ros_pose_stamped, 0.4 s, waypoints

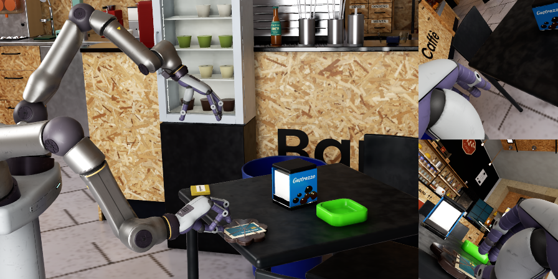R 695 -267 784, 66 47 -58, 48 33 81, 14, tips 17 36 137, 24 67 138, 5 66 138, -11 30 88. L 582 304 942, 0 0 -100, -100 0 0, 106, tips 17 12 136, 28 -115 137, 5 -116 138, -18 -116 134. Camera 844 -1877 1434, -10 96 -25, 99 10 -4
right_pose: {position: {x: 0.6952, y: -0.2671, z: 0.7839}, orientation: {x: 0.414, y: 0.788, z: 0.406, w: 0.209}}
right_gripper: {position: 0.0137}
right_thumb: {thumb_x: 0.0167, thumb_y: 0.0364, thumb_z: 0.1365}
right_index: {index_x: 0.0238, index_y: 0.0668, index_z: 0.1380}
right_middle: {middle_x: 0.0055, middle_y: 0.0665, middle_z: 0.1376}
right_ring: {ring_x: -0.0109, ring_y: 0.0305, ring_z: 0.0883}
left_pose: {position: {x: 0.5820, y: 0.3041, z: 0.9418}, orientation: {x: 0.707, y: -0.707, z: 0.000, w: 0.000}}
left_gripper: {position: 0.1056}
left_thumb: {thumb_x: 0.0165, thumb_y: 0.0121, thumb_z: 0.1358}
left_index: {index_x: 0.0284, index_y: -0.1149, index_z: 0.1373}
left_middle: {middle_x: 0.0055, middle_y: -0.1156, middle_z: 0.1378}
left_ring: {ring_x: -0.0176, ring_y: -0.1161, ring_z: 0.1338}

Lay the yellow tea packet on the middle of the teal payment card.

right_pose: {position: {x: 0.6833, y: -0.2746, z: 0.8275}, orientation: {x: 0.414, y: 0.788, z: 0.406, w: 0.208}}
right_gripper: {position: 0.0139}
right_thumb: {thumb_x: 0.0168, thumb_y: 0.0371, thumb_z: 0.1366}
right_index: {index_x: 0.0239, index_y: 0.0669, index_z: 0.1380}
right_middle: {middle_x: 0.0055, middle_y: 0.0661, middle_z: 0.1376}
right_ring: {ring_x: -0.0109, ring_y: 0.0306, ring_z: 0.0881}
